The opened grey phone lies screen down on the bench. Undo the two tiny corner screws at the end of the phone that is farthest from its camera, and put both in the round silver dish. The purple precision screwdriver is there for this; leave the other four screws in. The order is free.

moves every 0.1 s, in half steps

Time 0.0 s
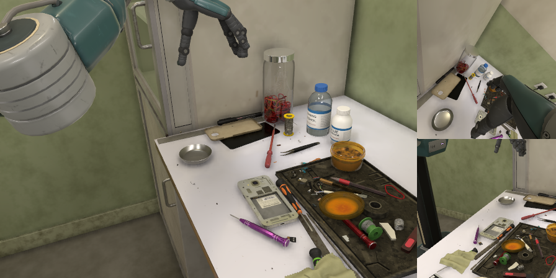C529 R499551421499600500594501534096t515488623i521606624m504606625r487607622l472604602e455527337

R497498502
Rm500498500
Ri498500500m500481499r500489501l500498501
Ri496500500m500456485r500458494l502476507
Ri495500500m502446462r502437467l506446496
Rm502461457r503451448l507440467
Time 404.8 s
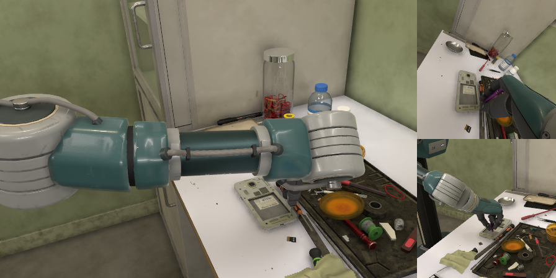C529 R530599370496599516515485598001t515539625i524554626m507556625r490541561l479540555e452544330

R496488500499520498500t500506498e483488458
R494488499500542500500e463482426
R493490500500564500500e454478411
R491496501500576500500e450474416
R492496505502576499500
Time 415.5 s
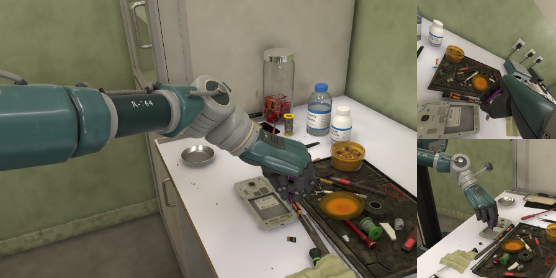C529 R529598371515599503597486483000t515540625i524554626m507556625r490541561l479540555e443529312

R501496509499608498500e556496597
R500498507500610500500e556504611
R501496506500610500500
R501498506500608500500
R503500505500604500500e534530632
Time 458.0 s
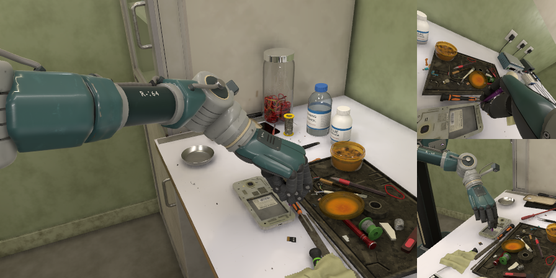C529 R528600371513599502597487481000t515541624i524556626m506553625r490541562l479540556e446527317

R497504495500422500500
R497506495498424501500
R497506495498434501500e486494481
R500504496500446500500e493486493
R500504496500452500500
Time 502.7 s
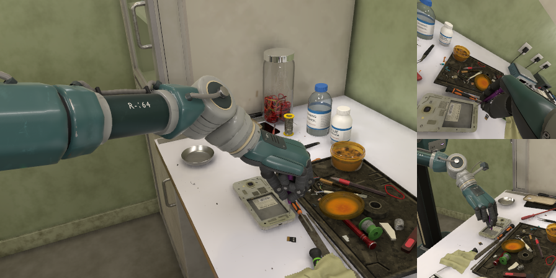C529 R528598370512599504599488494000t515541624i524556626m506553625r490541562l479540556e442527310

R499496510502602499500e549494578
R501498509502608499500
R503498508500610500500
R501498509500610500500
R500500507500608500500e542524627
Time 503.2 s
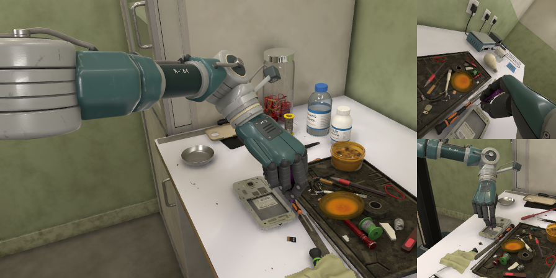C529 R529597372512599493555487417000t515541624i524556626m506553625r490541562l479540556e454529333

R501498506501604502500
R501500506501588502500
R500502504501568502500
hold
R496496500498504501500
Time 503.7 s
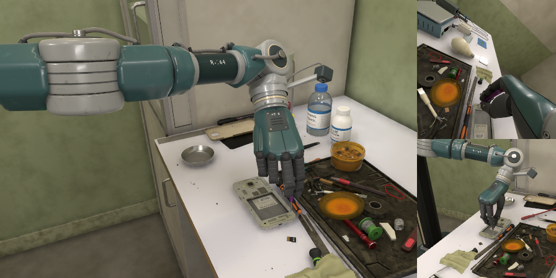C529 R530598373506599488501488401000t515541624i524556626m506553625r490541562l479540556e458535358

R494498499498490501500
hold
hold
hold
hold
R497502499
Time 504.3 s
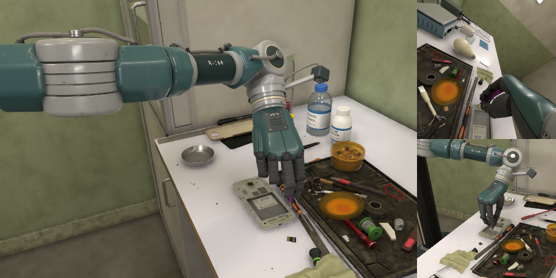C529 R530598372506599488505488401000t515541624i524556626m506553625r490541562l479540556e458534357

R497506499
R497506499
R497504502
R497502502
R497502502
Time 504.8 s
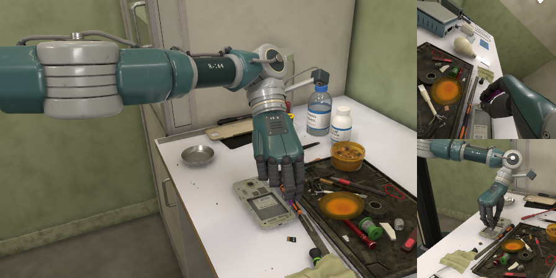C529 R530599372506599488506488401000t515541624i524556626m506553625r490541562l479540556e458535357

hold
hold
R496500500500496500500
R496502500500490500500
R496502500500482500500
R494502499499474498500
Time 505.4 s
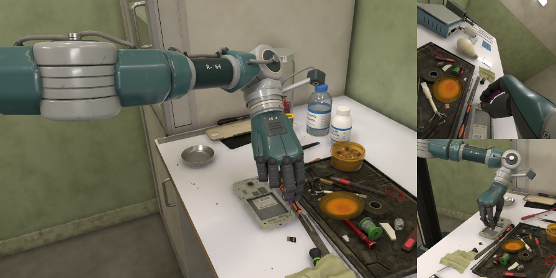C529 R529599372506599488512488401000t515541624i524556626m506553625r490541562l479540556e458535354

R494504499499454498500
R493504497500436500500
R492504495500426500500e482478407
R492504495500422500500e476480409
R492504495498422501500e470486410
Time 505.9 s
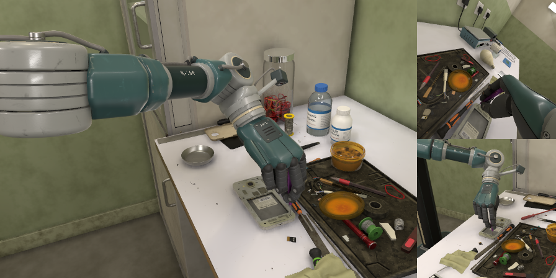C529 R529599372512599493559487421000t515541624i524556626m506553625r490541562l479540556e455530335

R494504494498422501500e467494414
R494504494500422500500e463494419
R494504494500422500500e462498425
R496504493500422500500e462502432
R497504492498422501500
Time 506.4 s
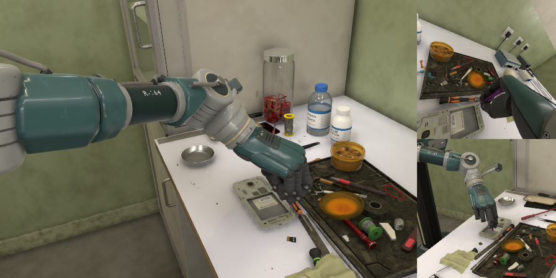C529 R528599371514599502596487474000t515541624i524556626m506553625r490541562l479540556e446529316

R496506493498422501500
R496506493498424501500
R499506494500434500500e483490480
R500504496500444500500
R500504496500450500500
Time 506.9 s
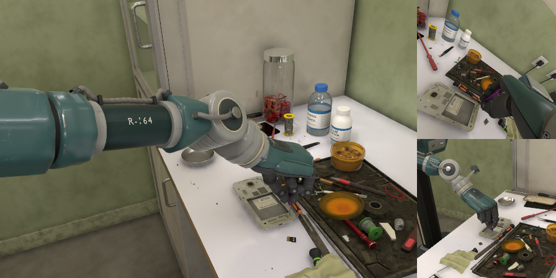C529 R528599370510599508594488533000t515542624i524556626m506553625r490541562l479540556e440527308

R500504496500452500500
R500506496500454500500
R500506496500454500500
R501506497498448501500
R501506497498436501500e512568523
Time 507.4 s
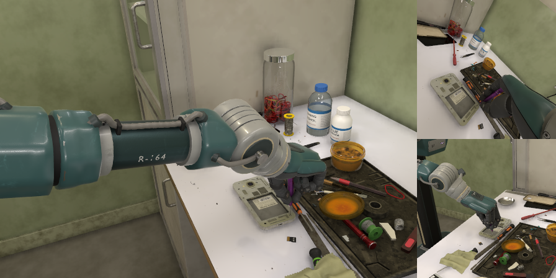C529 R529599369506599511573488567000t515541624i525556626m506553625r490541562l479540556e440532308

R502506499498428501500
R501506497500424500500
R500506500500428500500
R498506501500442500500
R497504502500460500500
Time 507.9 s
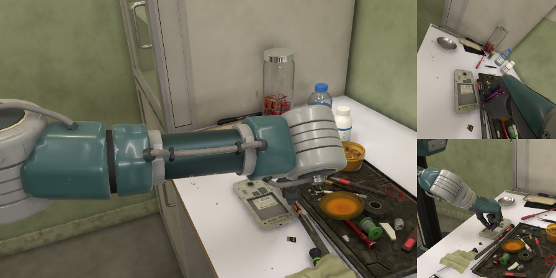C529 R530599369498599513523488596000t515541624i524556626m506553624r490541562l479540556e449542324

R496504500
hold
hold
hold
hold
hold
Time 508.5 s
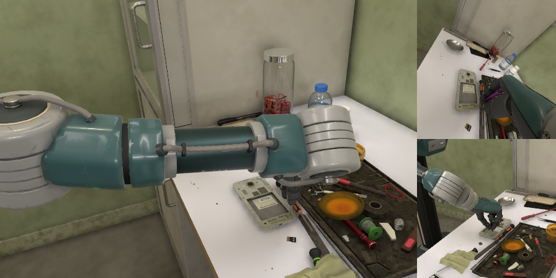C529 R530599369498599513515487598000t515541624i524555626m506553625r490541562l479540556e451543328

R496498500
R497492502498502501500
R496490500498520501500
R494488501500542500500e465486430
R491492496500564500500e454478411
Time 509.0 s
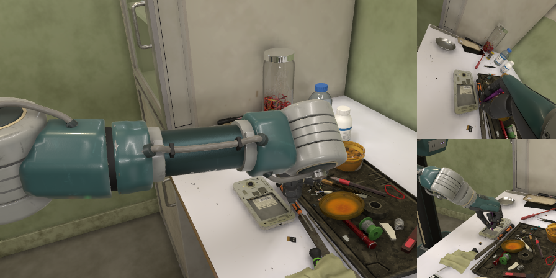C529 R530598369499599513533488594000t515541624i524556626m506553625r490541562l479540556e448541321

R490494499500576500500
R490496504501576497500
R493496507501566497500e473462460
R494496506502556499500e487458480
R496498505503552501500
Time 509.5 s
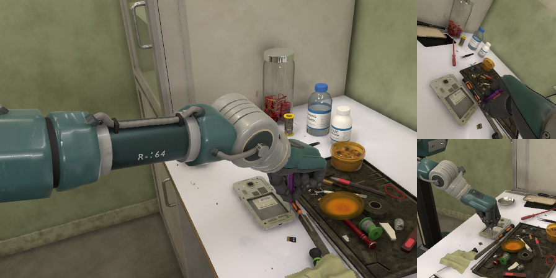C529 R528598370507599511579488560000t515541624i524556626m506553625r490541562l479540556e440532307

R493498504502552499500
R493498504500552500500e503472505
R496496505500552500500e505480508
R497498507500552500500
R497500507502556499500
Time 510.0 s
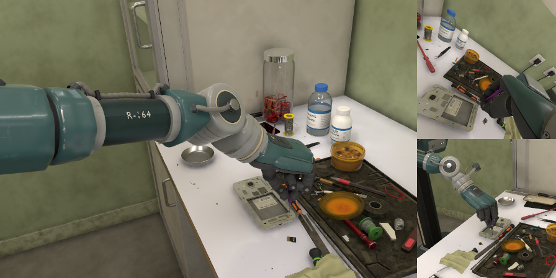C529 R528598370511599507597488520000t515541624i524556626m506553625r490541562l479540556e440527308

R497498507502574499500
R497498507502594499500e542504559
R499496510502606499500
R502496511499610498500
R501498509500610500500e556510616
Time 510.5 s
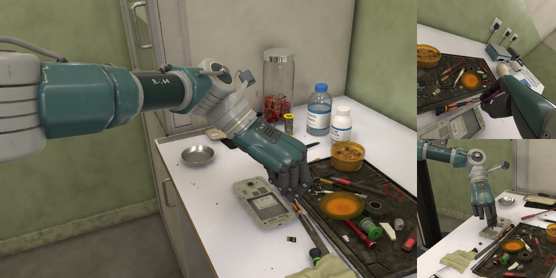C529 R528598371514599497580487442000t515541624i524556626m506553625r490541562l479540556e449528322

R501500509500608500500e546510622
R501498506501606502500
R503500505501602502500
R500496504501586502500
R498500504501566502500
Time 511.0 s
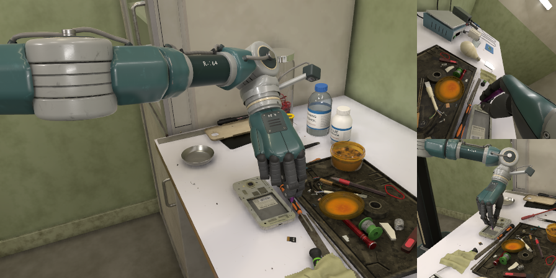C529 R530597372507599488511488401000t515541624i524556626m506553625r490541562l479540556e458533352

hold
R497500502500504500500
R496500500497490499500
R497498499
R498498501500498500500
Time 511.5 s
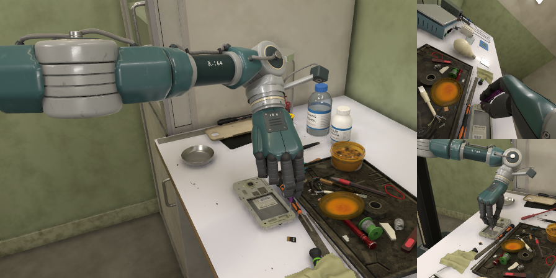C529 R530598372506599487506487401000t515541624i524556626m506553625r490541562l479540556e458535357

hold
R497498502
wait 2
R496502500
R496506500
R496506500
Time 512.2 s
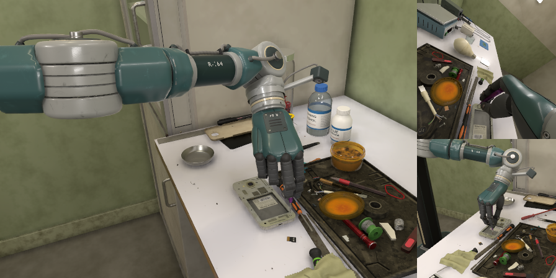C529 R529598372506599488506488401000t515541624i524556626m506553625r490541562l479540556e458535357

R497504499
R497502499
R497502499
hold
hold
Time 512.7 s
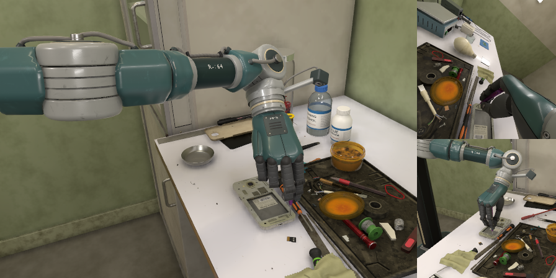C529 R530599372506599488505488401000t515541624i524556626m506553625r490541562l479540556e458536357

hold
R496502500500484500500e498490482
R494504499500468500500
R493504497500448500500
R491504496498434501500
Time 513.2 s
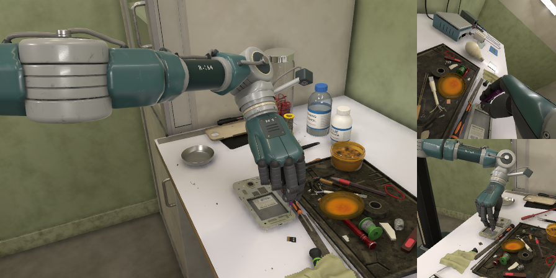C529 R529599372509599490530488406000t515541624i524556626m506553625r490541562l479540556e458533349

R491504496498424501500
R492504495500422500500
R492504495500422500500
R492504495500422500500
R495504496498422501500
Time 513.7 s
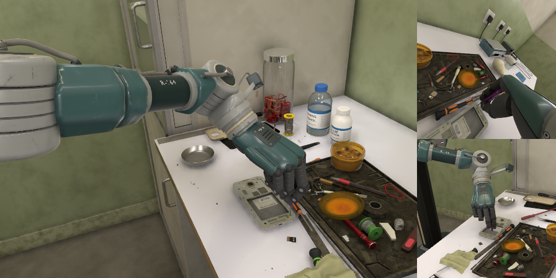C529 R528599371514599497582487445000t515541624i525556626m506553625r490541562l479540556e451530326

R495504496498422501500
R495504496500424500500
R496504493500424500500
R497506495498422501500
R497506495498422501500
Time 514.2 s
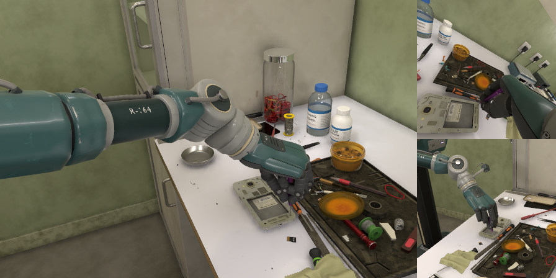C529 R528599370512599505599488507000t515542624i525556627m506554625r490541562l479540556e442530310

R499504494500432500500i499495498
R500504496501444502500
R500504496500452500500
R501504497500454500500
R499504498500452500500
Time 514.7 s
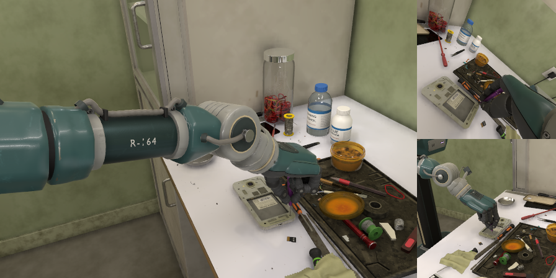C529 R528599370508599510585487551000t515542624i525555626m506554625r490541562l479540556e439530307

R499506498498452501500
R499506498498448501500
R501506497498438501500
R502506499499428503500
R502506499500422500500
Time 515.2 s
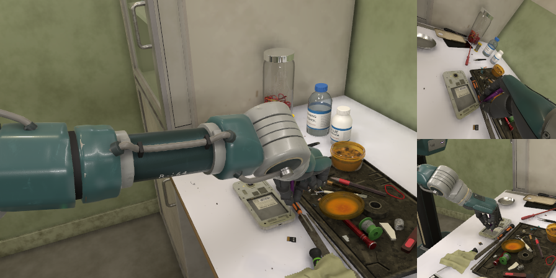C529 R529599369502599512549489586000t515542624i525555626m506553625r490541562l479540556e443538312

R500506500500428500500
R498504501500442500500
R497504502498462501500
R495504503498480501500
R494504501
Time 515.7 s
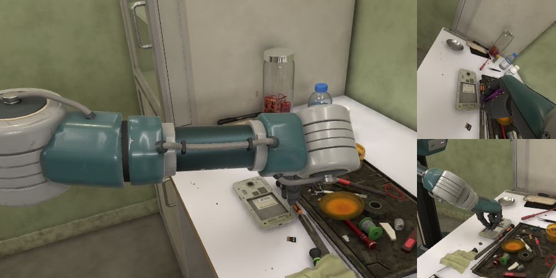C529 R530599369497599512515488598000t515542624i525555626m506553625r490541562l479540556e451542328

hold
hold
hold
hold
R497498502
R497492502
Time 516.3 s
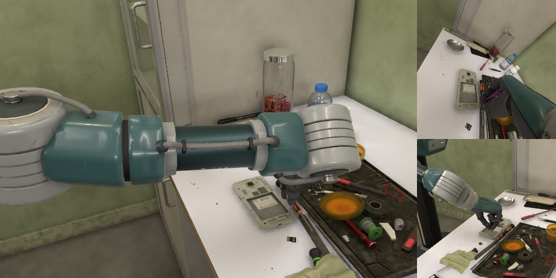C529 R530599369497599512515488598000t515542624i525555626m506553625r490541562l479540556e451542328

R497486502500500500500
R497480502
R494484501
hold
R496496500
